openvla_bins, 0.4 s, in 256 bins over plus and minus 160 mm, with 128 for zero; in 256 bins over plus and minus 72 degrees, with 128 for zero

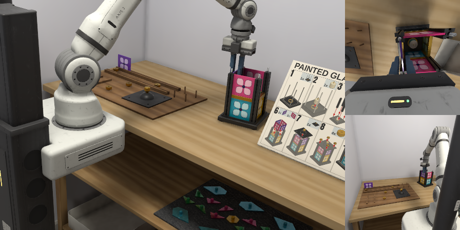R 229 -157 1543, -6 92 39, 88 24 -42, 16. Base. Camera 626, 6 -92 -39

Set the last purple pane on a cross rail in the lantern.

128 117 123 128 128 128 37 128 128 128
